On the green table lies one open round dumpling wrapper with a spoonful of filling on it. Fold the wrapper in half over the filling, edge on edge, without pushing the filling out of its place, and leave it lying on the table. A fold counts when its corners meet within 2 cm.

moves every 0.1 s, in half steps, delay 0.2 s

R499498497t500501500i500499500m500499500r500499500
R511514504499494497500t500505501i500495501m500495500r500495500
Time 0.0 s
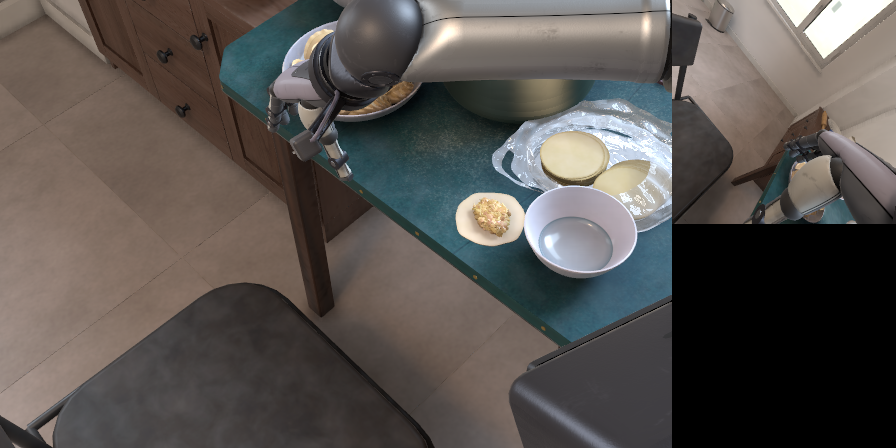C552 R483642382500600500432500573081t513490603i518589604m503590605r489590602e574600352

R530536517497486496500i500493501
R547556526497478494500t500508501i500493501m500495500r500495500
R555566533495474493500i500495500m500495500r500495500
R558568532496472491500t500505500i500496500m500495500r500495500
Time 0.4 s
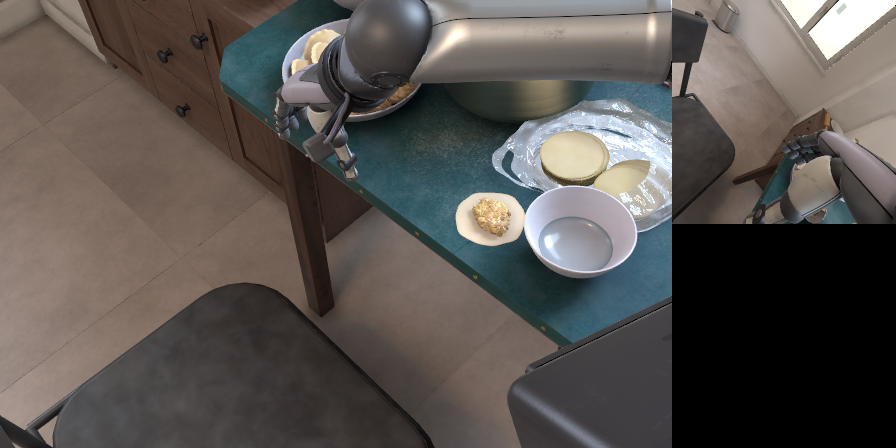C552 R486645384501600499429502570077t513494604i518583605m503585605r490585602e575601353

R558570532496472491500t500504500i500496500m500495500r500495500
R558568532496472491500t500504500i500496500m500495500r500495500
R558570532496472491500t500504500i500496500m500495500r500495500e544560527
R557570534496472491500t500504500i500496500m500495500r500495500
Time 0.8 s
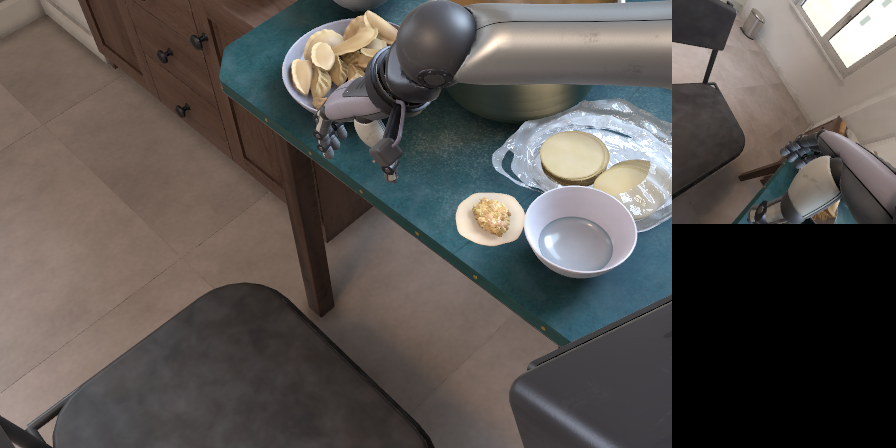C552 R497658390507600497417508556063t513502605i518576606m503578605r490578602e586611359

R557568534496472491500t500504500i500496500m500495500r500495500
R558568535493472492500t500504500i500496500m500495500r500495500
R559568533493472492500t500504500i500496500m500495500r500495500
R556568531495474493500t500504500i500496500m500495500r500495500
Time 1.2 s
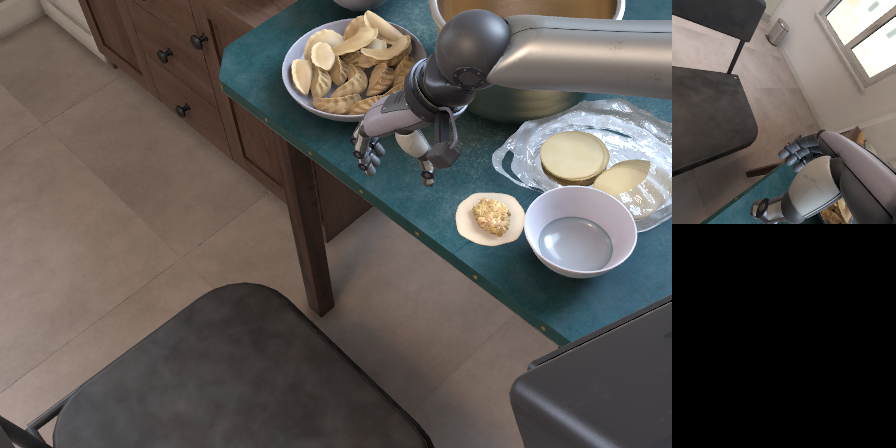C552 R507670396513599496410513541053t513506605i518571605m503572605r490572602e592620363

R554564530496474491500t500504500i500495500m500495500r500495500
R547556526498478492500t500504500i500495500m500495500r500495500
R540548522497480494500t500504500i500495500m500495500r500495500
R529534514497486496500t500504500i500495500m500495500r500495500
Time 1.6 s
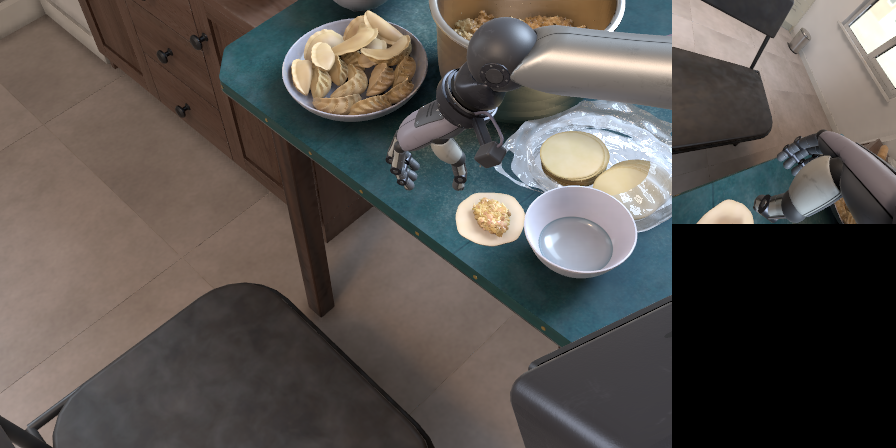C552 R517681402518598495405519526042t513511605i517565606m504566605r490566602e596627364

R515518506499492497500t500504500i500494500m500495500r500495500
Rt500504500i500494500m500495500r500495500
Rt500505500i500494500m500495500r500495500
R500498500t500505500i500494500m500495500r500495500
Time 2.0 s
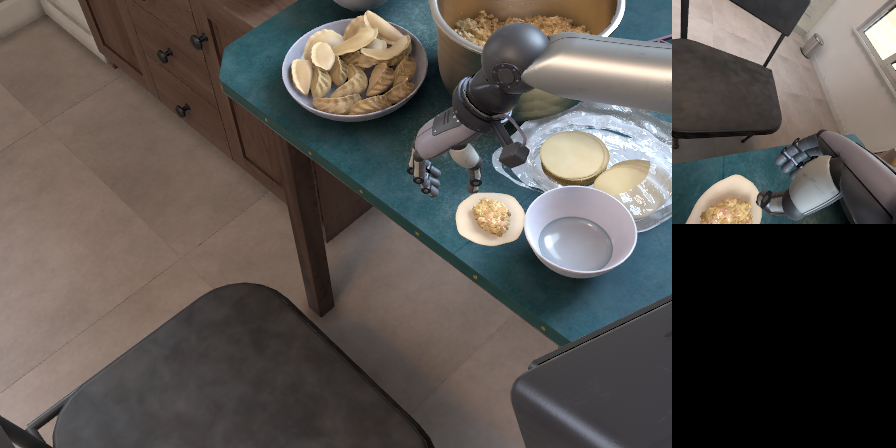C552 R520686404520598495404521520032t513515605i517560606m504560605r490560602e597630365

Rt500505500i500494500m500495500r500495500
Rt500505500i500494500m500495500r500495500
Rt500505500i500494500m500495500r500495500
Rt500505500i500494500m500495500r500495500
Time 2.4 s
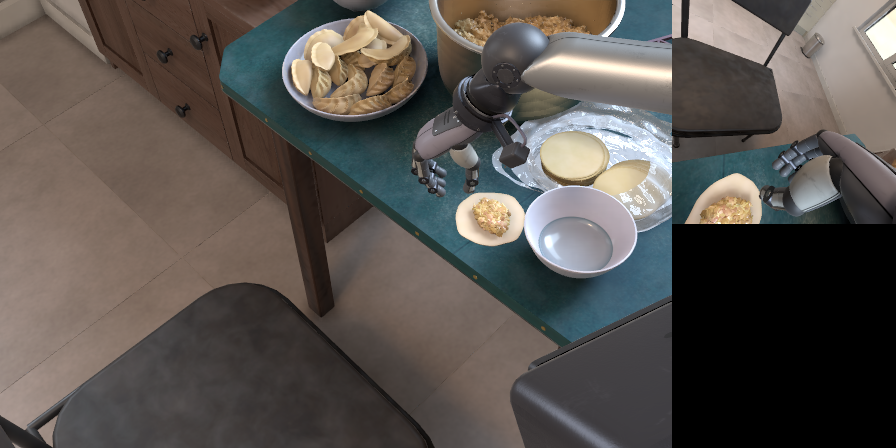C552 R521686404520598496404521520018t513521605i517551606m504553605r490553602e597630365

R497496496t500506500i500494500m500495500r500495500
Rt500506500i500494500m500495500r500495500
Rt500506500m500495500r500495500
Rt500506500i500497499m500495500r500495500
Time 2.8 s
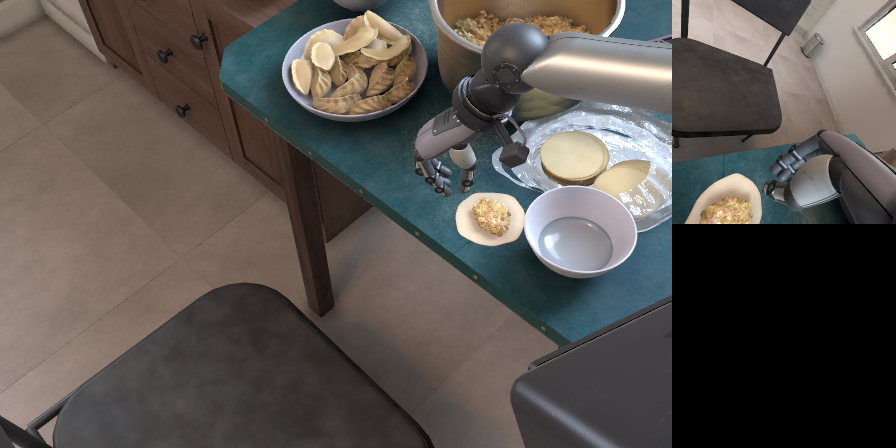C552 R520686404520598496404521520005t513528605i518545606m504547606r490547602e597630365

Rt500506500
Rt500504499m500499499
Rt500506498i500498500m500498499
hold
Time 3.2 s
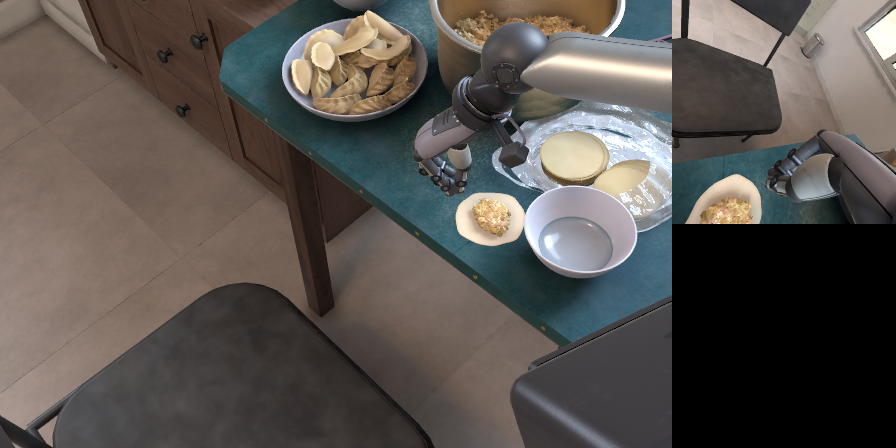C552 R520685404520598496404521520000t513532605i517541605m504542605r490542602e597630365

Rt501506498
R511512497499500497500
R531534494498500495500
R538552494499502493500
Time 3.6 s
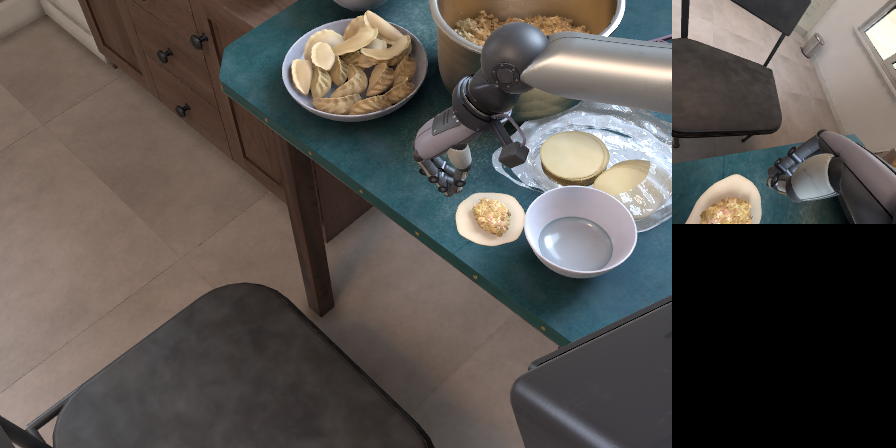C552 R520686404520598496404521520000t513534604i518542605m504541605r490542602e597630365

R529556493
R514548496
R506538497
R504526497
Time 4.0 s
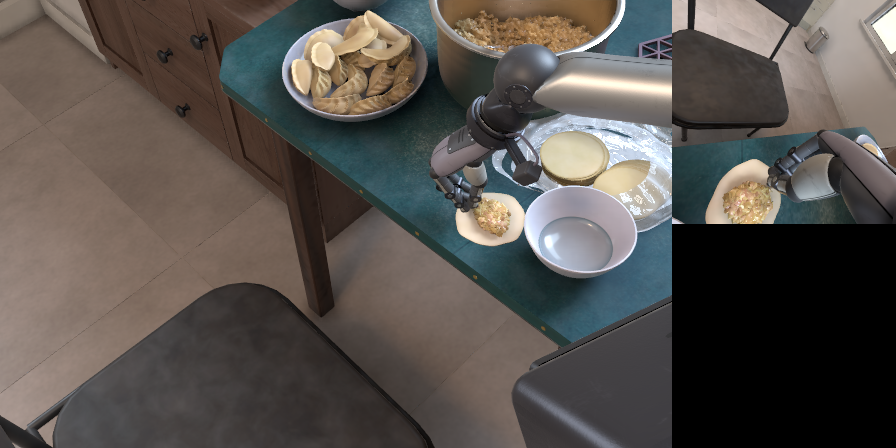C552 R526695403524597495405524521000t513534604i518542605m504541605r490542602e600633364

hold
Rt501509497i499491496m500498499r500496500
Rt502521490i498484492m500494497
Rt505531482i497478488m501491495
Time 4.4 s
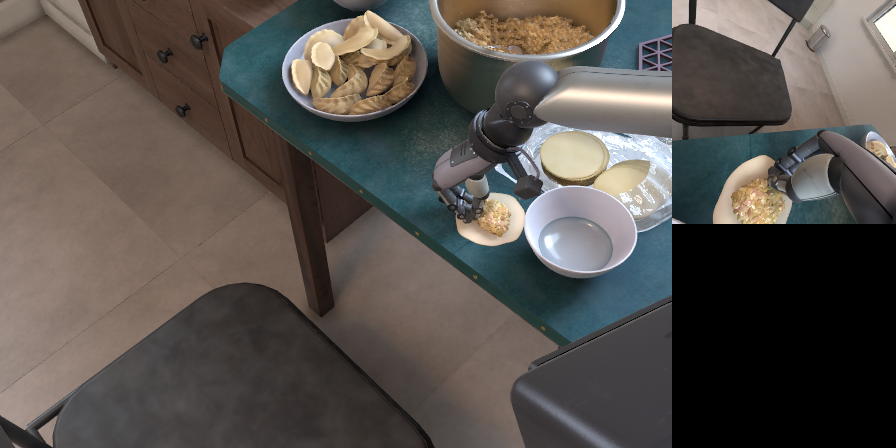C552 R526698403524597495405524521000t513535604i518541605m503541605r490541603e600634365

hold
Rt506527484
Ri497483490
R497500501500498500500
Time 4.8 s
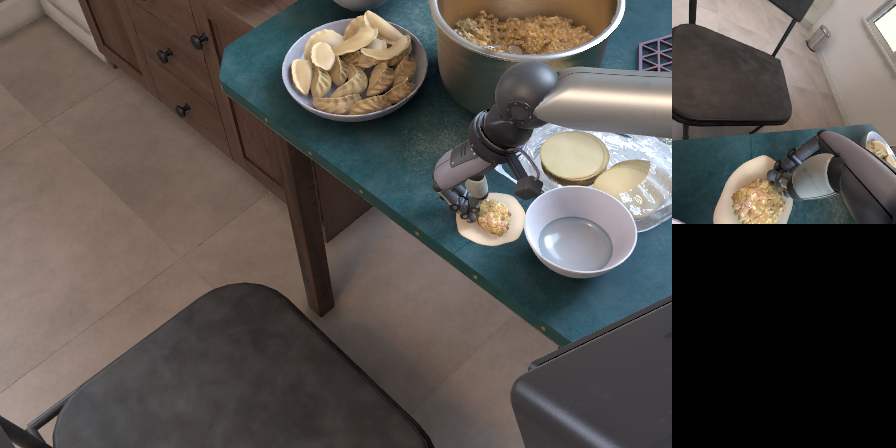C552 R526698403524597495405524521000t511541602i518537604m502540604r490538602e600634365

R496500503
R496502503
R497504501
R497504501
hold
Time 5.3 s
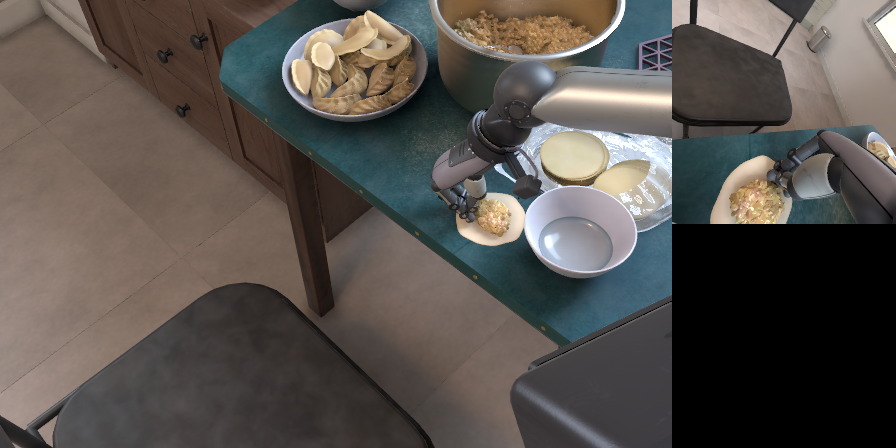C552 R526699403524597495405524520000t511541602i518537604m502540604r490538602e600634365

hold
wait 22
R495502502502494513500t506522487i497486492m502494497r500501500
R487500502503486523500t504508495i499497498m501501499r499507500
R483500497503474527500t502489501i500512501m501512502r499515500
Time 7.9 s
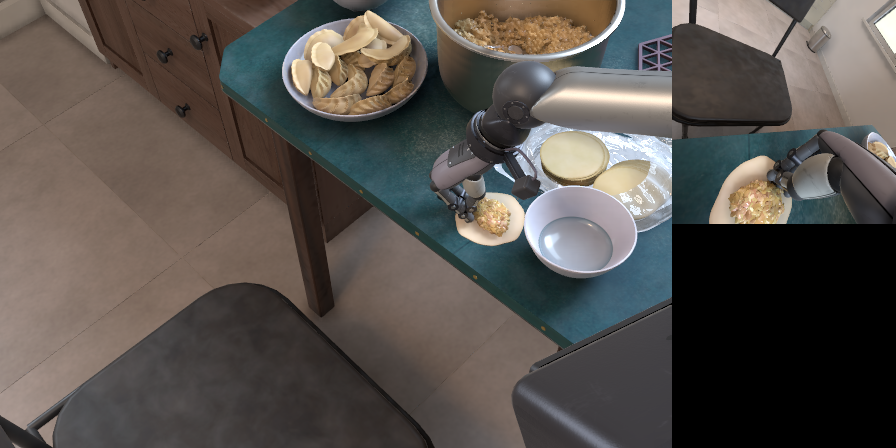C552 R526699403523597495405524520000t511541602i518537604m502539604r490538602e600634365

R483502490502464522500t501482503i500516502m500512501r499516500
R484502484501458514500i500518502m500511501r501511500
R490502481501454507500t502486502i500518501m501514501r501506500
R494504478500452504500t501491501i499516501m501513501
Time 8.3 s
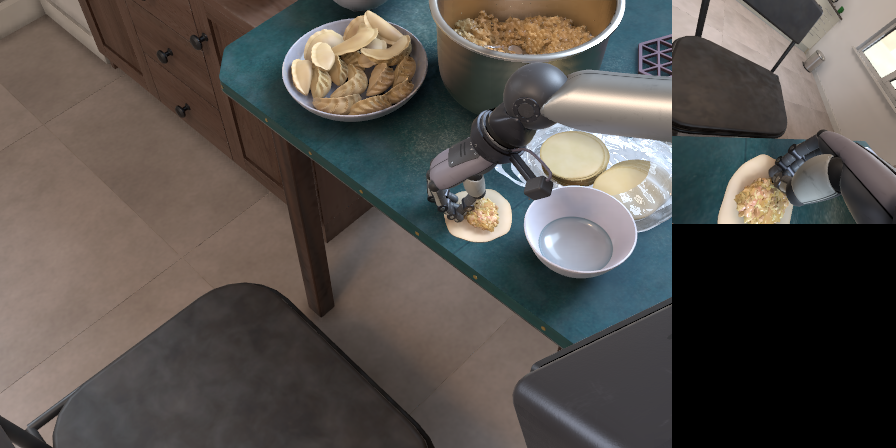C552 R523698403510599500401510505003t511531603i518545604m503548604r489553602e602637365

R495504476499452502500t501493500i499514501m501510501
R497504477498452499500i500510501m501507501
R497506476498450499500m500504501
R499506477498450499500t500500501i501505502m500502502
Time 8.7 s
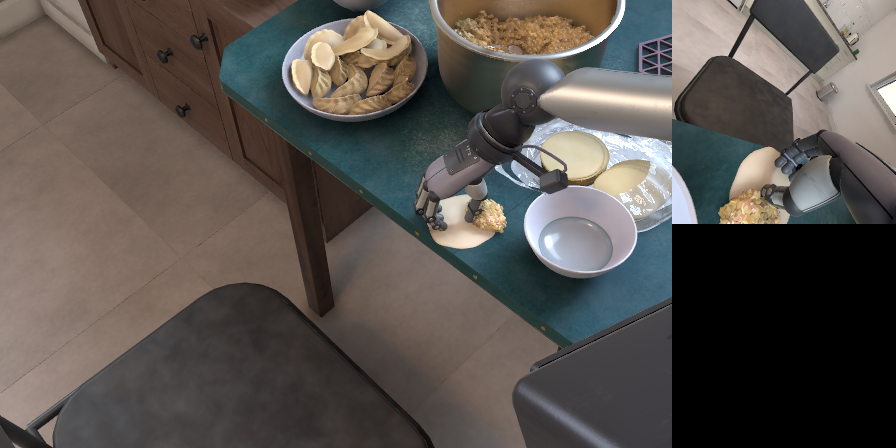C552 R522698400507600502402507482025t513521604i517558604m504559604r490557602e600638366

R502506476498450499500t500503501i501503502m500500502
R504506477499452497500t500503500i501502502m500499502
R504508477499454497500i501501501m500499501e482504508
R504508484501468498500i501499501m500499501e486508508
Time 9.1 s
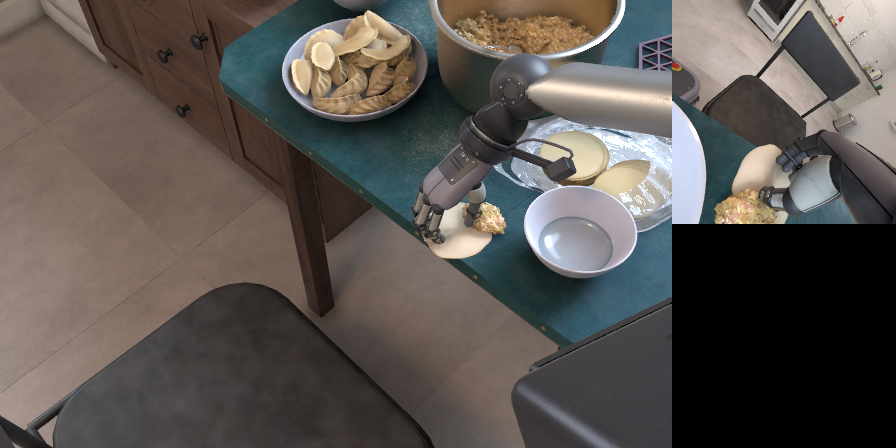C552 R521698397506600504412507452028t513521605i517561605m504560605r490557602e596637367

Ri501497500
R503506495499492497500i500497500
Ri500496499m500502502
hold
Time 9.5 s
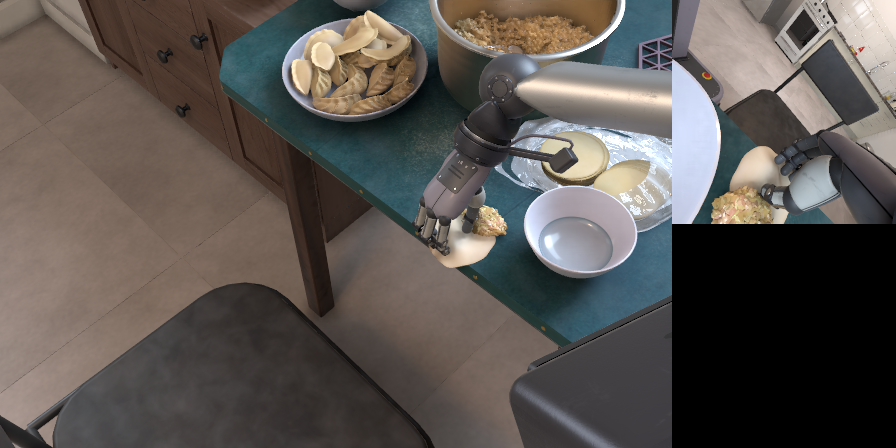C552 R521698394505600505422507438024t513522604i518561606m503556605r490557602e595638368

Ri500496499
Ri499496499
R503498499
R503486499m500504501
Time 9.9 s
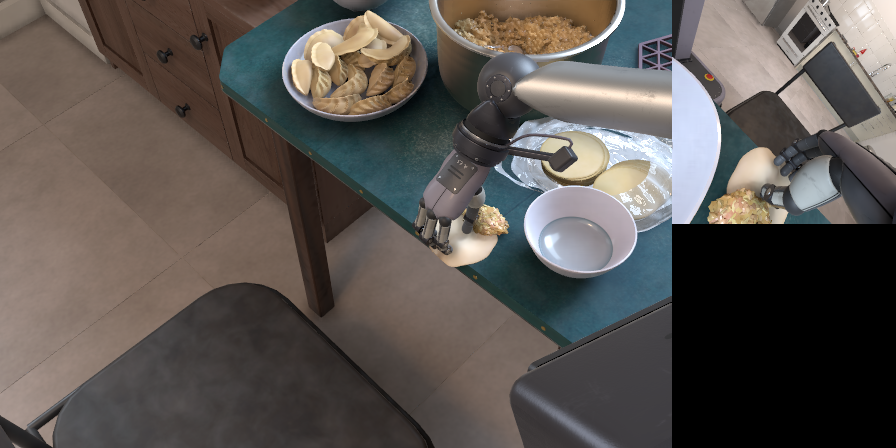C552 R521698394505600505422507437022t513522604i518558606m503555605r490557602e595638368

R506476501500504500500i500497499m500504501
R510466503498510503500i500499500m500502500
R510470503497510505500i500501500m500498499
R508482502
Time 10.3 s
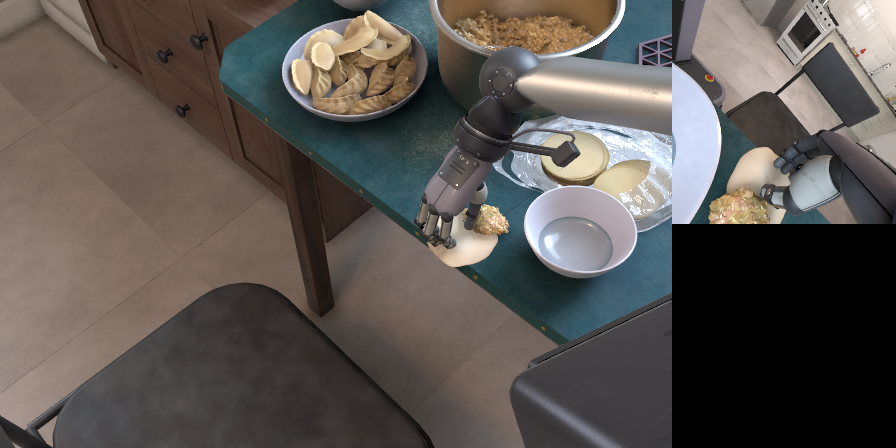C552 R522696395506600505422507438023t513522604i517555605m503559606r490557602e595637368

hold
R500496500500502500500
hold
hold
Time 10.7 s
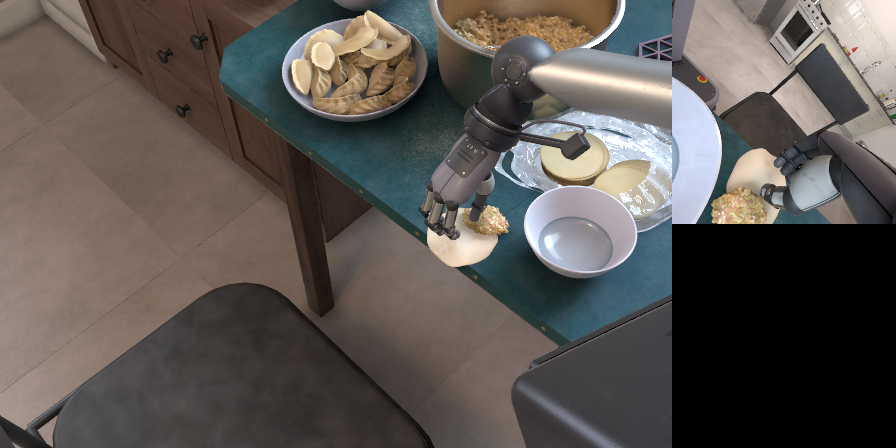C552 R523693395504600503419505441022t513522604i517556605m503557605r490557602e597638367

R523500515496500503500t499495500i500506501m500505500r500506500
R544500532494500506500t499486500i500515501m500514500r500513500
R546508532494500506500t500481500i500519500m500518500r500519500
R530514521m500514500
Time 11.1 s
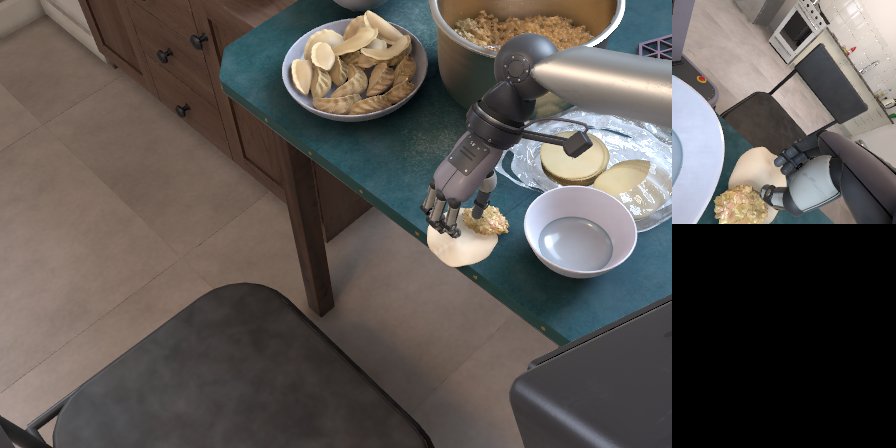C552 R526693398502600502419503441033t513517605i517563606m503563605r490563602e599638366

R511522509t500492500
R503524502
R501524498
R499520497
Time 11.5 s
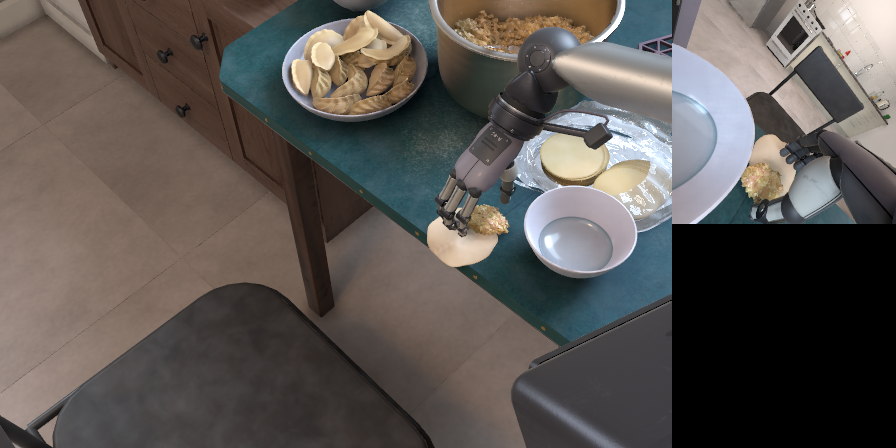C552 R530696400501600500419501441061t513502605i517576605m503576605r490577602e599640366

R498514499
hold
hold
hold
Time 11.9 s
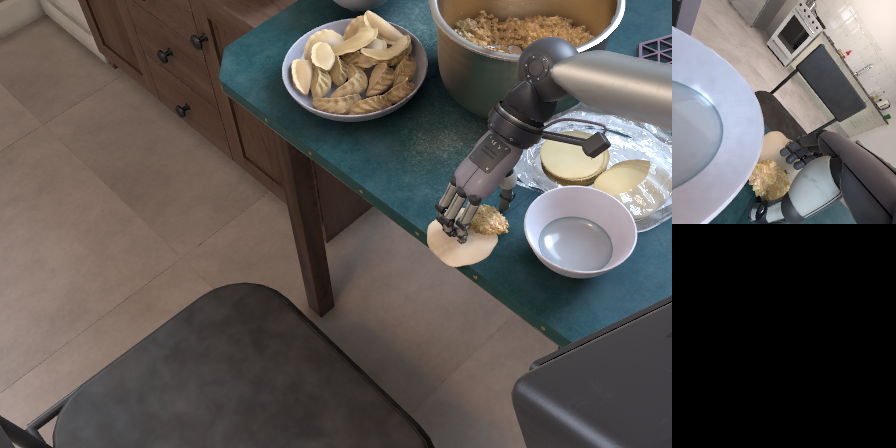C552 R530698400500600500419500441062t512502605i517576605m503576605r490577602e599640367

R499504497t500507499i500494500m500495500r500492500
R497504496t500511499r500489500
R496504495t500505500i500494500r500495500
R495504497t500505500i500494500m500495500r500496500
R495504497i500494500
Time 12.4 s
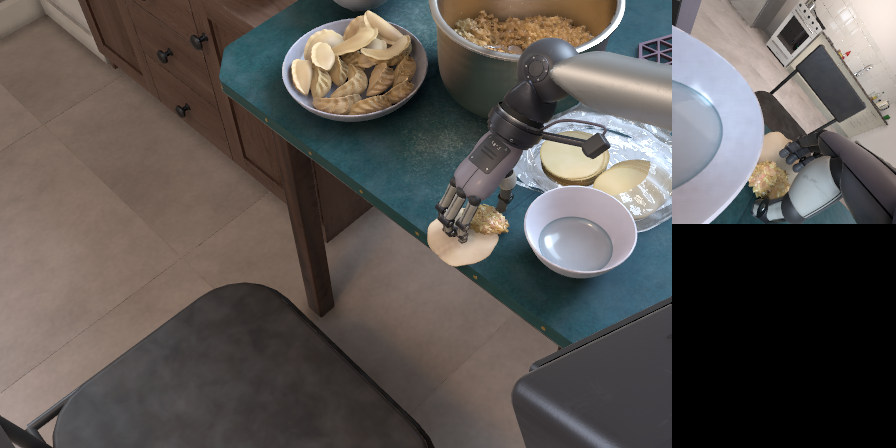C552 R530698400500600500419500441051t512509604i517573605m503573605r490569602e599640367

Rm500495501
Ri500495500m500496501
Rt500503500i500498500m500500501r500498500
Rt501511499i500494500m500497500r500497500
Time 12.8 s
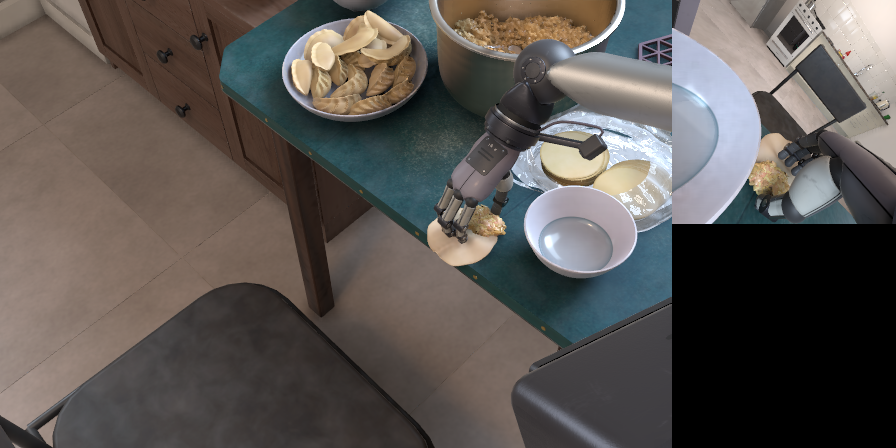C552 R529698399500600500419500441045t512512604i518569605m504570605r490566602e599640367

Rt500501500i500499500m500499500
Rt500508499i500494500m500496500r500497500
Rt500495500i500499500r500502500
Rm500496500
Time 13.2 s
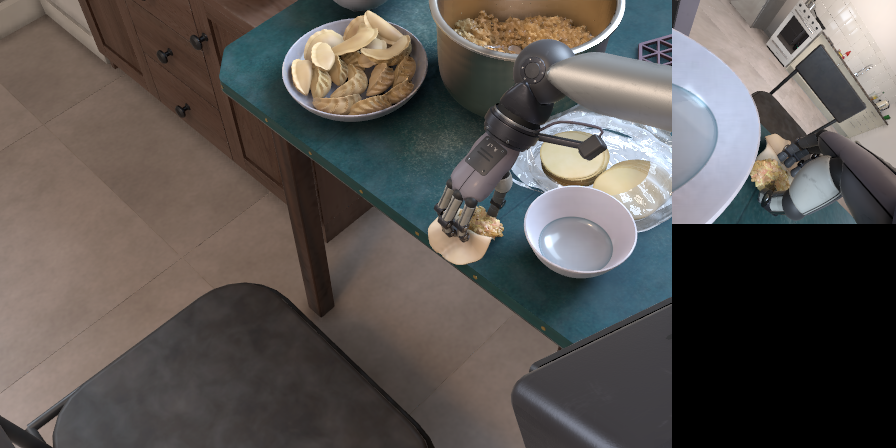C552 R529698399500600500419500441039t513516604i518566605m504569605r490564602e599640367

Rt500493501
hold
R500502500t500500501m500497500
R501494498t500502500m500497501
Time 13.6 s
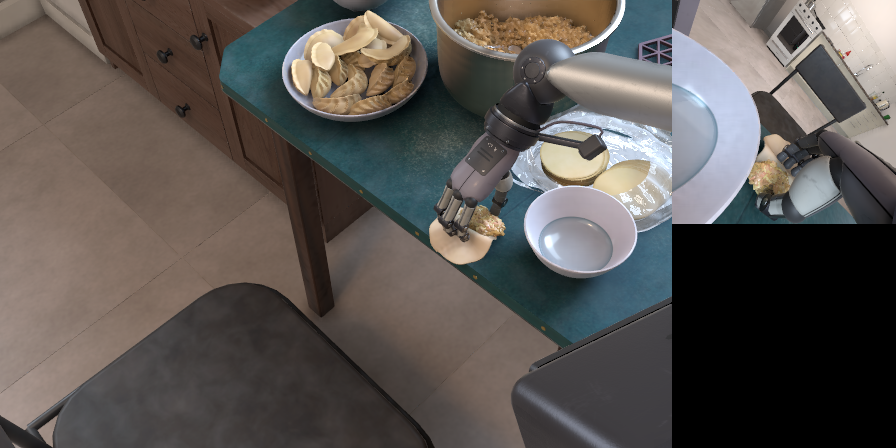C552 R529698399500600500419500441043t513511604i518566605m504566605r490566602e599640367

R500484500
R500474500
R496466495504500497500m499500500
R490468490506500494500m500502500
R477474483508500490500
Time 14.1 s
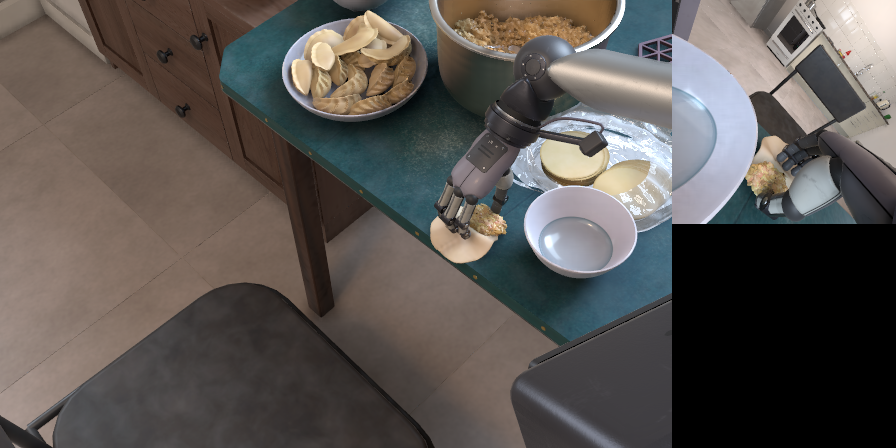C552 R529696400501600500419501441040t513513605i518566605m504564606r490566602e599639366

R466484474509500489500m500501499
R466492474509500489500
hold
R490498492
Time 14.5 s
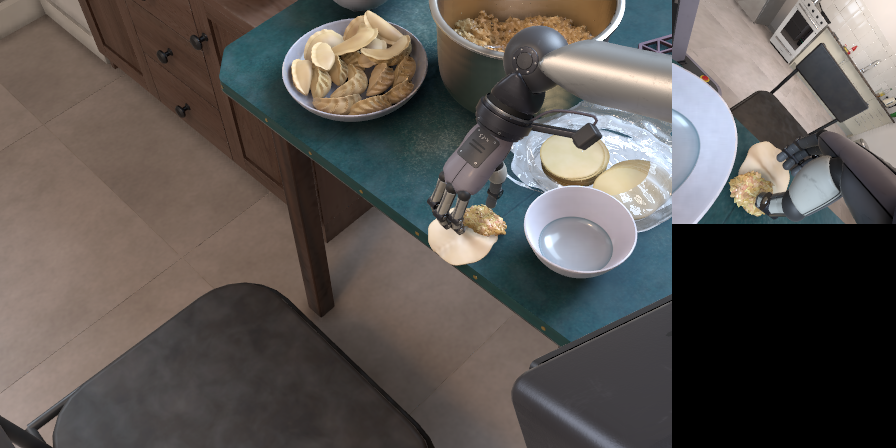C552 R526692398505600504419507441040t513513605i518566605m503566606r490566602e598637367

hold
hold
R520498509494494506500t500498500i500503500m500503500r500503500
R539500520490488513500
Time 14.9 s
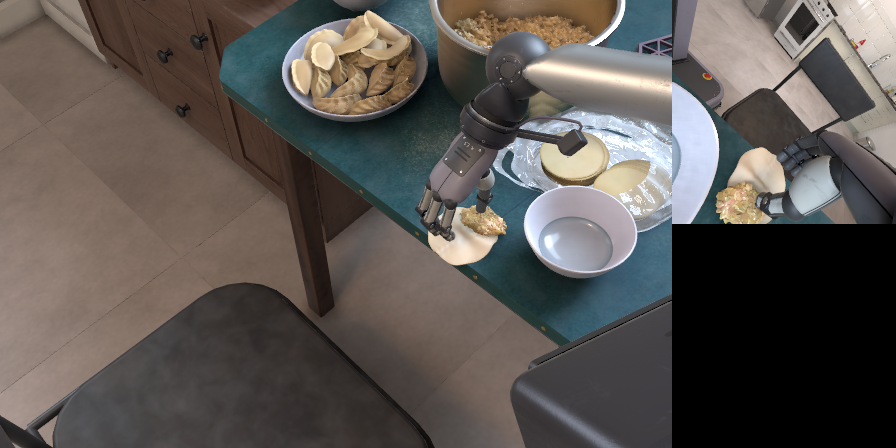C552 R524692396508599506420511442040t513513605i518566605m503565605r490566602e597636367

R546506524486484517500i500502500
R537512520486484517500
R521520512
R509526505
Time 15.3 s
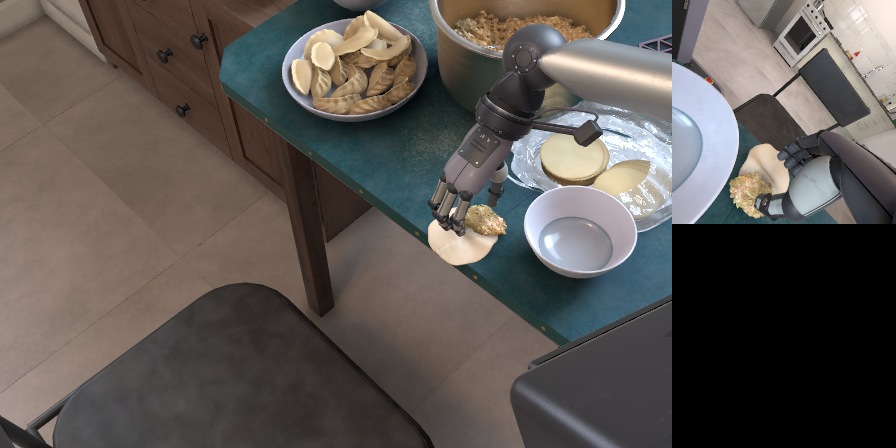C552 R529692399501600501423501436045t513511605i518568605m503568605r490569602e599639367

R502528501499498502500
R500524500
R500516500
hold
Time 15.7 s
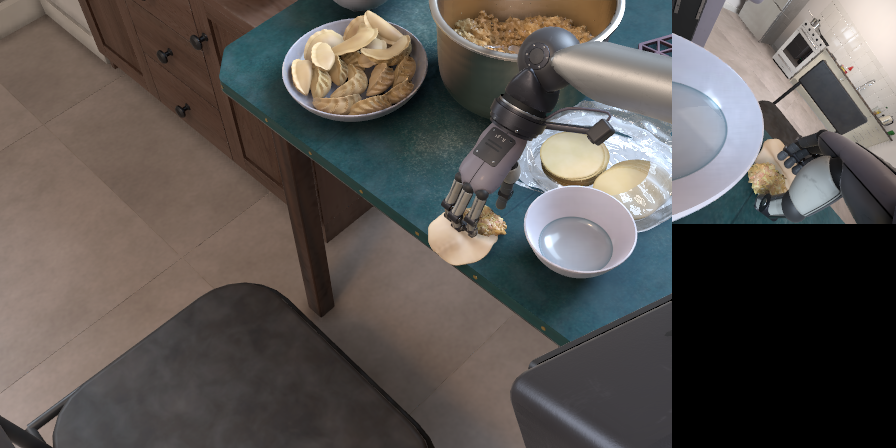C552 R531697400497600498425497433045t513511605i518568605m503568605r490569602e598640367

hold
hold
R499500497t500505500i500495500m500495500r500495500
hold
Rt500505500i500495500m500495500r500495500
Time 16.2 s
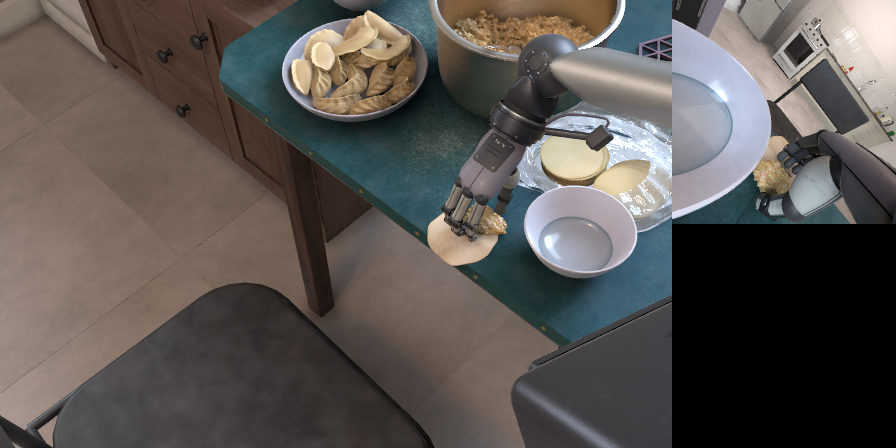C552 R531698400497600498426497433044t513511605i518568605m503568605r490569602e598640367

Rt500505500i500495500m500496500r500495500
Rt500505500i500496500m500496500r500496500
Rt500505500
Rt500504499i500498500m500499500r500495500
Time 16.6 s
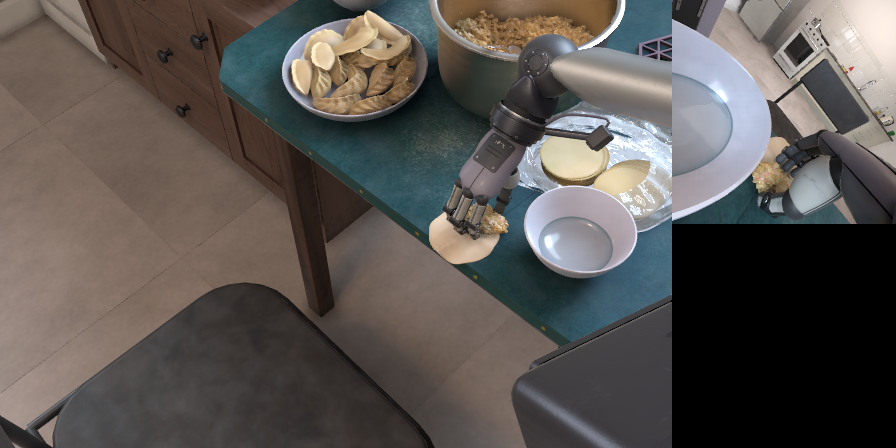C552 R531698400497600498426497433035t513515605i518561605m503562605r490562602e598640367

Rt501512498i500494499m500497500r500494500
Rt501518496i500490498m500495499
Rt501516496i500491498r500497500
Rt501509498m500496499r500496500
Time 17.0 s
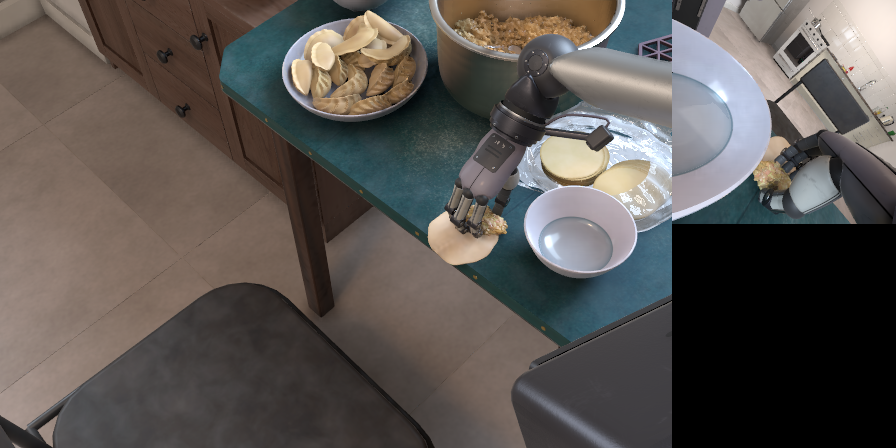C552 R531698400497600498426497433027t513519604i518558605m503560605r490557603e598640367

Rt500501500i500498500
R497498498t500498501m500498500r500497500
Rt500498501r500497499
Rt500498501i500499501
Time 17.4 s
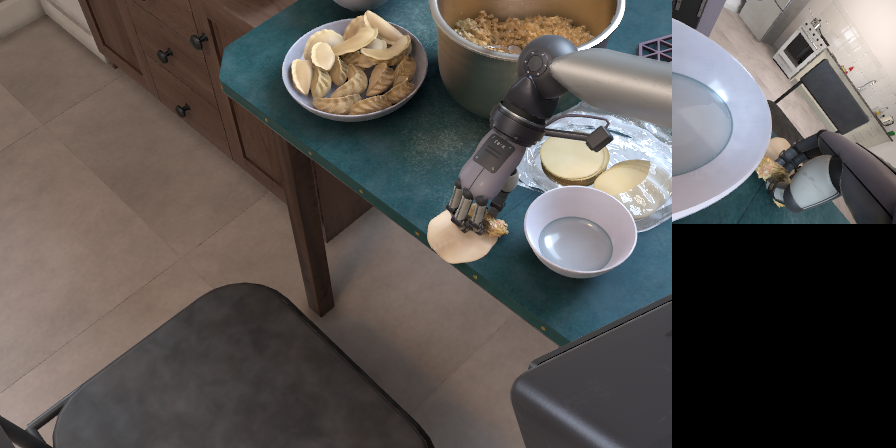C552 R531698400497600498426497433012t513529603i518552604m503556604r490553603e598640367

R499500497
R501498498t499499500r500498500
R501494498m500498501r500498500
R501490498r500498500
R498488499
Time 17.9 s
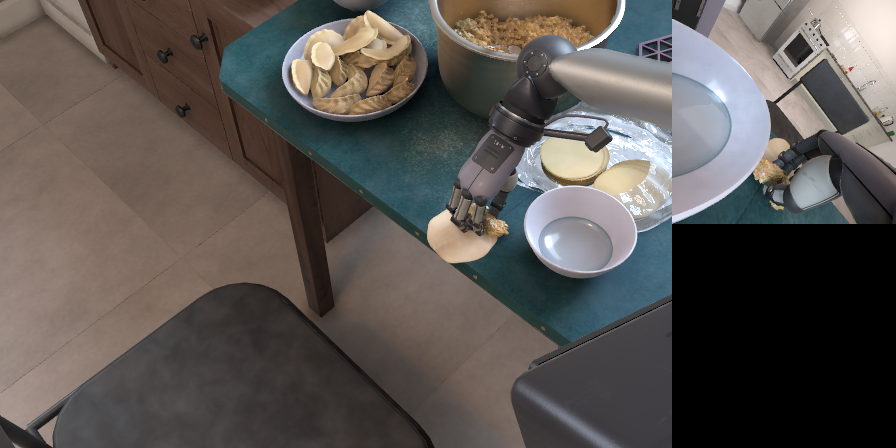C552 R531698400497600498425496433017t513524604i518552606m503555605r489549602e598640367

R498486499t500501500
R498484499r500499500
R499486497
Rr500499500
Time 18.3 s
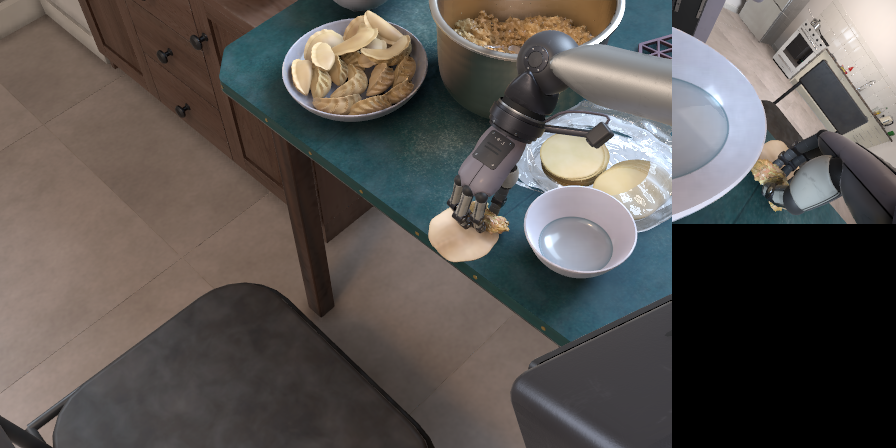C552 R531696400497600498426496433016t513524604i518552606m503554606r489548602e598640367

hold
hold
R500498500
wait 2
R492498498
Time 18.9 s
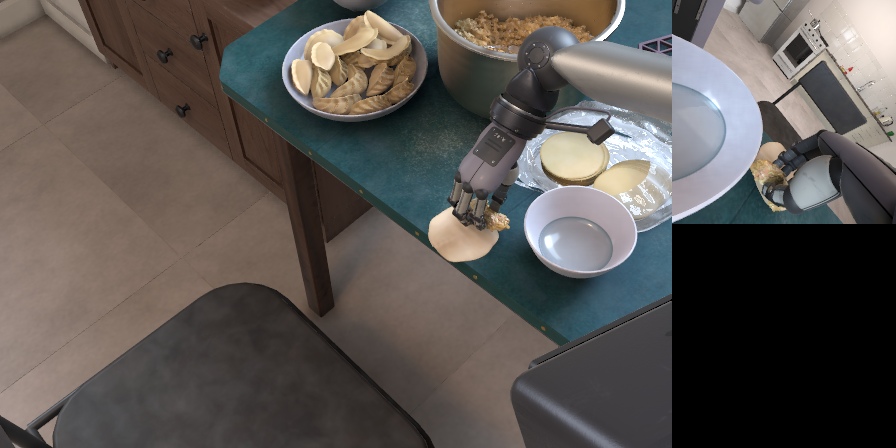C552 R531695400497600498426496433016t513524604i518552606m503553606r489547602e598640367

R488500498
R485502498
R489506499
R494510499
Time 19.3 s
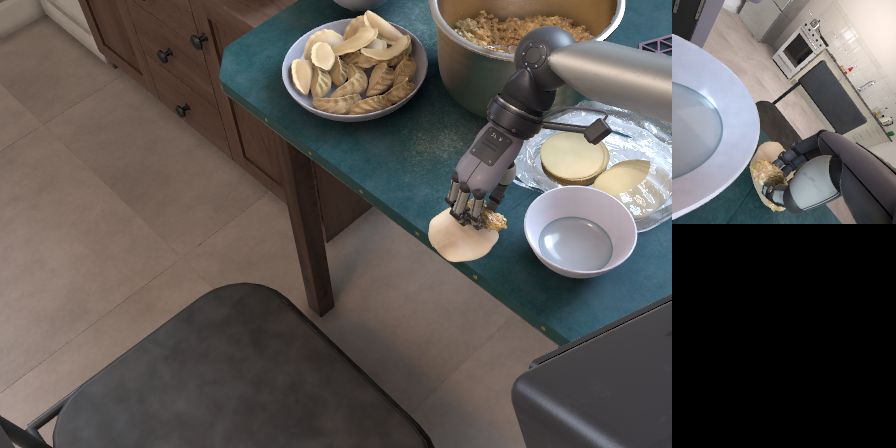C552 R529695400497600498426497433016t513524604i518552606m503553606r489547602e597639367

R497514498
hold
hold
hold
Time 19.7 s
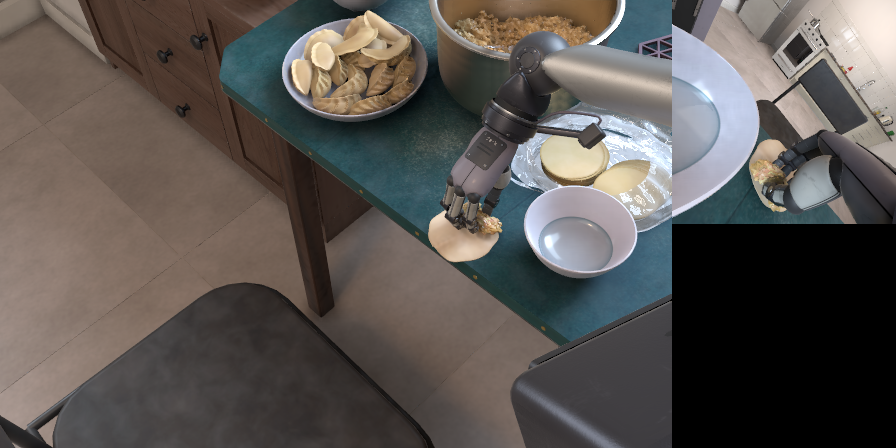C552 R528697400497600498425496433016t513524604i518552606m503553606r489547602e596640368

hold
Rt500500501i500501500r500501500
Rt500496500i500505500m500504500r500507501
Rt500493500i500509500m500508500r500514500
Rt500492500i500510500m500509500r500511500
Rr500508499
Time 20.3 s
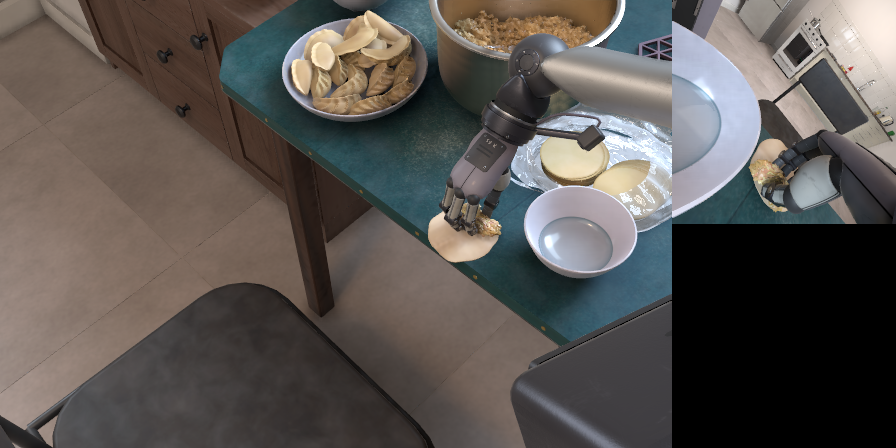C552 R528697400497600498426496433021t513522605i518555606m503555606r489551603e596640368

Rr500505500
hold
hold
hold
